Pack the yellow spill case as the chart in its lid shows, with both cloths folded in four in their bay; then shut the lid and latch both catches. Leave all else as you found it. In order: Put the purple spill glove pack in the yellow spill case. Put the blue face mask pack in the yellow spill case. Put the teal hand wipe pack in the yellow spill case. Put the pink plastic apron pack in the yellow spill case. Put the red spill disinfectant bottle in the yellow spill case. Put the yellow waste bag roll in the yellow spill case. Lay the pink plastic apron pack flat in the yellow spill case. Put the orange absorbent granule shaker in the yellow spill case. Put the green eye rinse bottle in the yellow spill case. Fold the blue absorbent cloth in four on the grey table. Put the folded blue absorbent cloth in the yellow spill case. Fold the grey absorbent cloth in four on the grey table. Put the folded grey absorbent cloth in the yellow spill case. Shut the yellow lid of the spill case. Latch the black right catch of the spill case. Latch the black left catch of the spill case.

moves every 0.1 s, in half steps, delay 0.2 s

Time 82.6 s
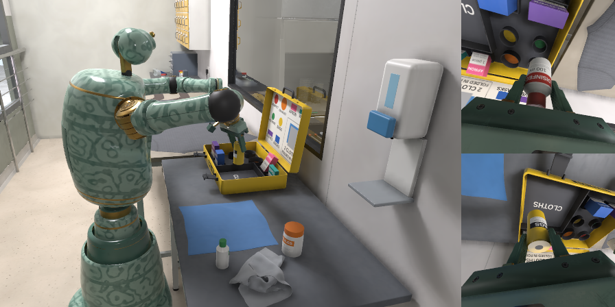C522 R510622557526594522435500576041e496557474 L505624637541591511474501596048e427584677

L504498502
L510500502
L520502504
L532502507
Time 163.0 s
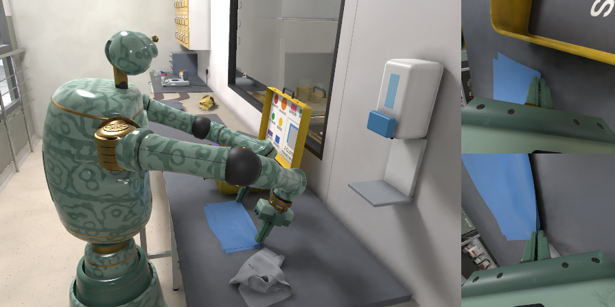C522 R525664469460591489588542524003e507580424 L511663529460591489588542524002e472606574

hold
hold
hold
R499500497
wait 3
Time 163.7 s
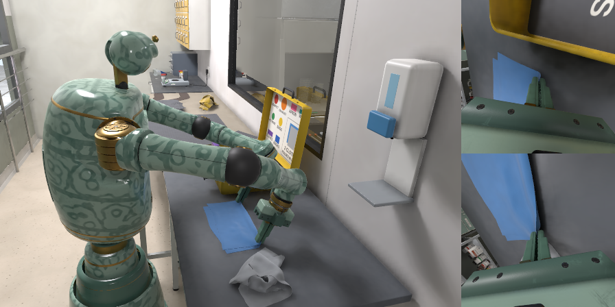C522 R525664469460591489588542523003e507580425 L511663529460591489588542524002e472606573

R500498500
R502498501500500500510 L502498501502500501510
R502498501500500500505 L502498501502500501506
R502498501499498502497 L502498501
R504498502 L504496502
R505498504500500500505 L506496500500500500511
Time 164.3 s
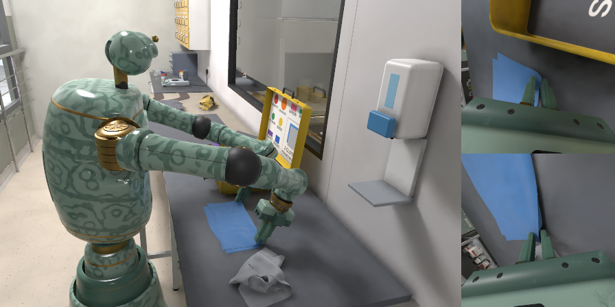C522 R525664469460591489588542523013e507580425 L511663529459591489587542524012e473605573

R506496502 L506496500
R507496503500500500504 L508496501500500500504
R513494505 L514494504
R517492505500500500503 L517492505500500500503
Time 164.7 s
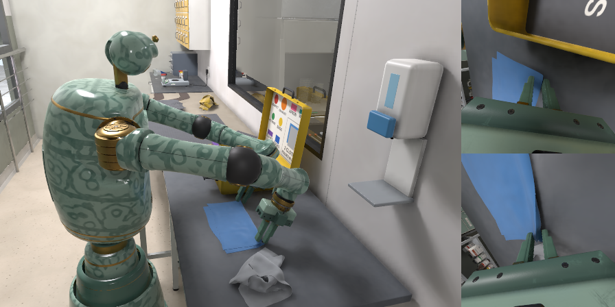C522 R527664469459591489587542524018e508580426 L513663529459591489587542524018e473605571

R522488505 L519490506
R519484506501500498507 L519486506501500498507
R513472505503500493500 L514472502501500492500
R506458502504500484507 L508456501504500484506
